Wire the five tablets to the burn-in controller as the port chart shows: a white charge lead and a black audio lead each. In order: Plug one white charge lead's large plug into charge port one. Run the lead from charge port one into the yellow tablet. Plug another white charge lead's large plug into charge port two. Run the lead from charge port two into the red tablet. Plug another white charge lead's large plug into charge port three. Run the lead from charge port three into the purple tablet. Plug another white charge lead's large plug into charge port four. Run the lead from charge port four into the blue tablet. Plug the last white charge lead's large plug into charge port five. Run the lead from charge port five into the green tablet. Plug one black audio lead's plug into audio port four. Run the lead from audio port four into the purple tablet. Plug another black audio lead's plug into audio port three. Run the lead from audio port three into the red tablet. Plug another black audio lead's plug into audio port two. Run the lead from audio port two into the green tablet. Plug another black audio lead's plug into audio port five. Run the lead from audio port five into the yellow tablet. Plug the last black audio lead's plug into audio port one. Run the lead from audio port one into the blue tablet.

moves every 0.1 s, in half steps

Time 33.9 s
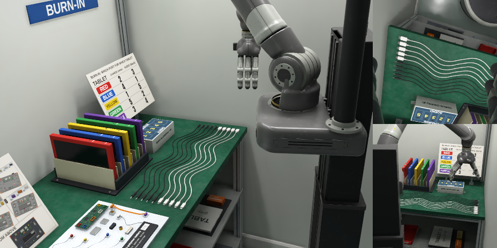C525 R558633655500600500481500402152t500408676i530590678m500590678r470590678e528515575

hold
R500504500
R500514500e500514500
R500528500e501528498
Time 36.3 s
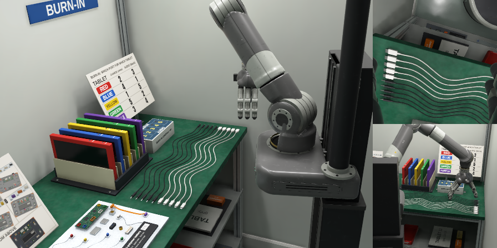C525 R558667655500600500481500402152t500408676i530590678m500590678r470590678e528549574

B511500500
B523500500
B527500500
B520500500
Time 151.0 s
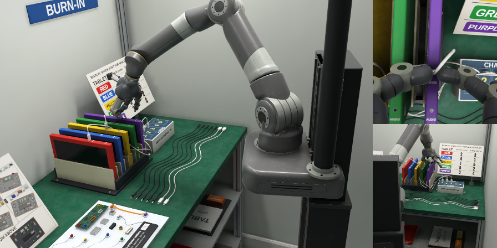C525 R418656632459588524541495591004t500485659i530598675m500512661r470595676e528550584

hold
hold
R499500502t500513491m500478486
R499498502t500506496m500490494
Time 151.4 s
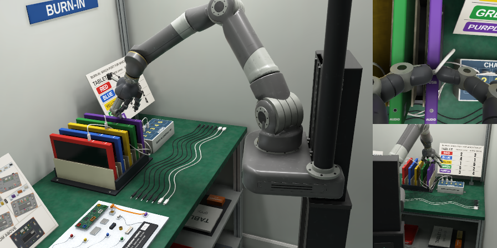C525 R418656632459588524541495591004t500485659i530598675m500512661r470595676e528550584

Rt500499500m500500501
R500496500t500498500m500502500
R503496499t500497500m500504500
R505496498t500495500m500505500
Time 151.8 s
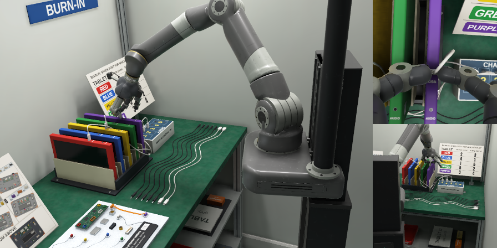C525 R418655632459588524541495591008t500483659i530598675m500514661r470595676e528550583

R513498494t500496500i500513492m500504500r500514493
R523500489t500498499i500519488m500502499r500520489
R533496484i500520487r500522486
R540490482501500498500i500514490r500515489
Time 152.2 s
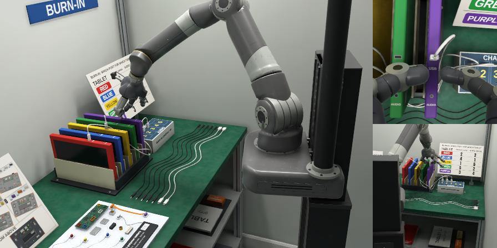C525 R424654630459588524542495591013t500480658i530617664m500517660r470615665e531547581

R539482484509498493500i500509492r500511491
R535474485518494485500r500507494
R541470485526492475500i500504496
R555468489531490466500r500502498
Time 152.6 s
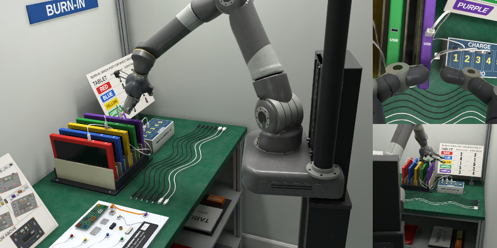C525 R433649627470588536535475590013t500481658i530619662m500517660r470624658e533539570

R568468498532486458500i500505496e497474448
R578472508530482451500i500505496e499482461
R583480518525480447500i500505496r500501500e498490474
R589488525517478446500i500502498
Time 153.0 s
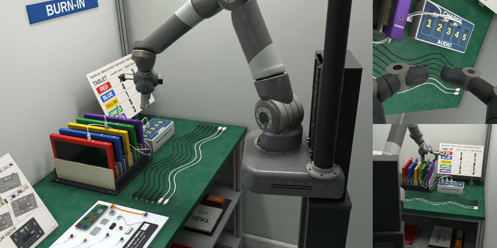C525 R451643629494586551508450586013t500481658i530624658m500517660r470625656e534534561

R594494533507474450500
R599502543499470453500
R601508550493466459500
R601512557487466464500
